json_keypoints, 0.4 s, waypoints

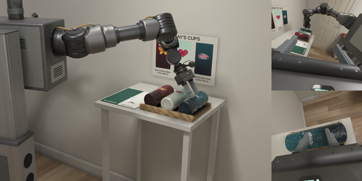R 441 -698 94, -17 -56 -81, -95 31 -1, 49. L 480 96 343, -20 -98 -7, -98 20 2, 110. Base. Camera -1192 -873 640, 91 27 -31, 28 -96 1
{"right": {"points": [461.3, -631.5, 191.8, 473.5, -708.8, 94.6, 408.1, -687.6, 93.8]}, "left": {"points": [504.1, 213.5, 351.4, 416.4, 109.1, 344.5, 543.7, 83.3, 341.8]}, "base": [0.0, 0.0, 0.000]}

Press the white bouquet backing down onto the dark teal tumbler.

{"right": {"points": [463.2, -632.6, 195.4, 474.6, -708.5, 97.0, 409.5, -687.6, 97.1]}, "left": {"points": [505.7, 211.9, 350.9, 418.0, 107.5, 344.0, 545.4, 81.7, 341.1]}, "base": [0.1, 0.0, 0.000]}
